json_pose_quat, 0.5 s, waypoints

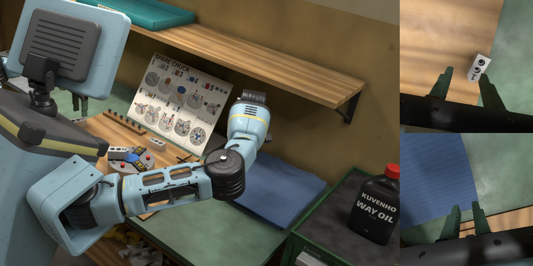R 600 -337 162, 0 -1 -100, -100 3 0, 22. L 478 340 94, 0 0 -100, 5 100 0, 47. Base. Camera -377 -901 893, 69 52 -50, 65 -75 11
{"right": {"position": [0.600, -0.337, 0.162], "rotation": [0.003, 0.696, -0.718, 0.001], "gripper": 0.022}, "left": {"position": [0.478, 0.340, 0.094], "rotation": [0.002, -0.026, -1.000, 0.002], "gripper": 0.047}, "base": [0.000, 0.000, 0.000]}

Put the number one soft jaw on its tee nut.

{"right": {"position": [0.600, -0.337, 0.161]}, "left": {"position": [0.485, 0.366, 0.090], "rotation": [0.000, -0.132, -0.991, 0.001]}}
